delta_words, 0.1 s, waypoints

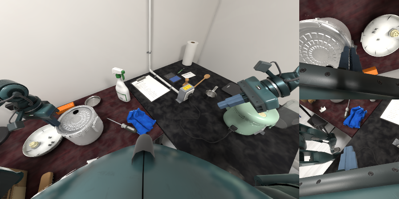R 274 291 239, -70 71 8, 12 1 99, 0. L -443 422 234, -1 100 0, -100 -1 2, 4. Base. Head -2 47. Camera 587, 0 74 68, 100 0 0

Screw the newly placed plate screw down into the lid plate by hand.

R right 0 tipright 1 open 3 L right 0 cw 11 close 4 B500500500 E498500
